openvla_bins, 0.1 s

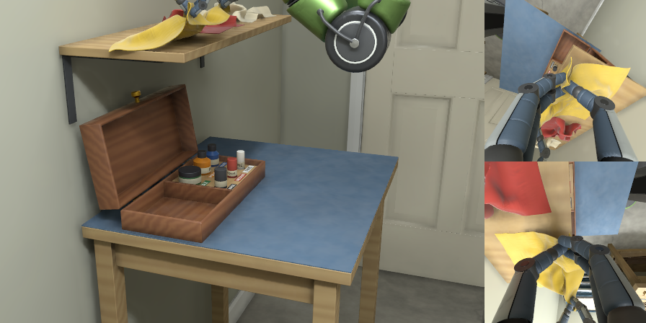R -35 -335 1266, -10 95 29, 94 18 -30, 0, tips 0 -5 143, 12 -2 144, -12 3 147. L -93 -281 1104, -2 88 48, -100 0 -5, 0, tips 0 6 145, 12 -5 147, -12 -4 147. Base. Camera 559, 0 -94 -33

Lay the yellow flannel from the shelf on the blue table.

137 130 127 128 132 131 0 128 128 128 128 128 128 128 128 128 137 130 125 127 128 129 0 128 128 128 128 128 128 128 128 128 128 128 128
